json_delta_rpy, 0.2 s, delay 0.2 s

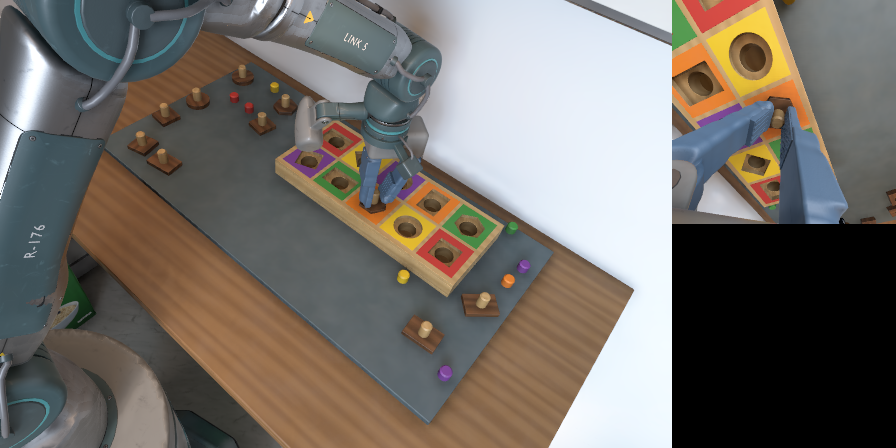R 543 -197 66, -1 1 -100, -61 79 2, 15. Base. Camera 17 -361 659, 58 24 -78, 48 -88 9

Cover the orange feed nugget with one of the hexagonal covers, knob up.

{"arm": {"position": {"x": 0.6, "y": 0.2, "z": -1.7}, "grip": 0.29}}
